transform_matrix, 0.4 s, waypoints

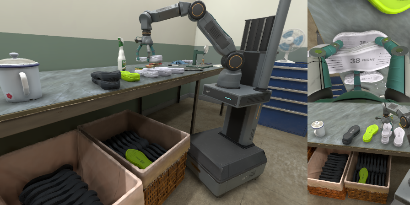R 551 -311 908, -1 -2 -100, -16 -99 2, 97, tips 0 -51 147, 51 21 147, -58 26 147. Camera 991 733 979, -41 -85 -33, -90 43 3
matrix: 0.987 -0.159 -0.013 0.551 -0.160 -0.987 -0.022 -0.311 -0.009 0.024 -1.000 0.908; gripper: 0.097; thumb: 0.000 -0.051 0.147; index: 0.051 0.021 0.147; middle: -0.058 0.026 0.147

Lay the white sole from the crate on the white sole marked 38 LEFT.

matrix: 0.987 -0.160 -0.014 0.555 -0.160 -0.987 -0.023 -0.320 -0.010 0.025 -1.000 0.891; gripper: 0.083; thumb: 0.000 -0.049 0.148; index: 0.029 0.017 0.145; middle: -0.034 0.019 0.147
